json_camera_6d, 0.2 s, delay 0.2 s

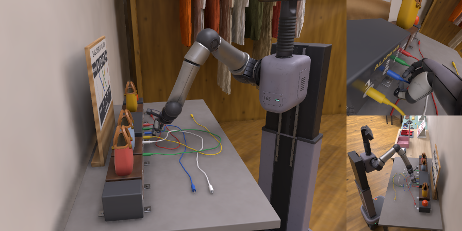R -93 84 1309, -43 86 28, -7 -35 94, 5, tips 14 26 91, 15 52 92, 5 36 62, -8 33 55. Base. Camera 562, -4 -94 -35
{"arm": {"position": [-0.093, 0.084, 1.309], "rotation": [-0.901, -0.380, -0.208, -0.070, -0.345, 0.936], "gripper": 0.005, "thumb": [0.014, 0.026, 0.091], "index": [0.015, 0.052, 0.092], "middle": [0.005, 0.036, 0.062], "ring": [-0.008, 0.033, 0.055]}, "base": [0.000, 0.000, 0.000]}

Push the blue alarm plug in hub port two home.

{"arm": {"position": [-0.093, 0.084, 1.308], "rotation": [-0.901, -0.380, -0.208, -0.070, -0.346, 0.936], "gripper": 0.000, "thumb": [0.015, 0.030, 0.091], "index": [0.016, 0.044, 0.092], "middle": [0.005, 0.036, 0.062], "ring": [-0.008, 0.033, 0.055]}, "base": [0.000, 0.000, 0.000]}
